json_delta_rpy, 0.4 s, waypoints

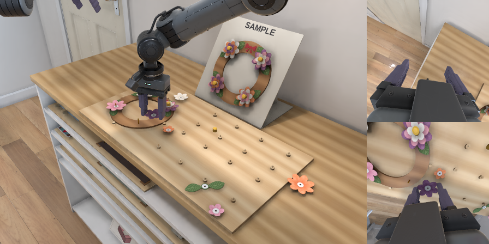R 130 -201 80, -1 1 -100, 17 -99 -1, 47. L 508 380 222, 45 0 -89, 0 -100 0, 94. Base. Camera -539 -684 612, 72 40 -57, 49 -87 0

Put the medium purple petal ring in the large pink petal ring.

{"right": {"position": {"x": 29.4, "y": 140.9, "z": -1.8}, "rotation": {"roll": -0.4, "pitch": 0.9, "yaw": -18.9}, "grip": 0.48}, "left": {"position": {"x": -0.5, "y": 0.3, "z": -0.3}}, "base": {"forward": -0.1, "left": 0.0, "turn_left": 0.0}}
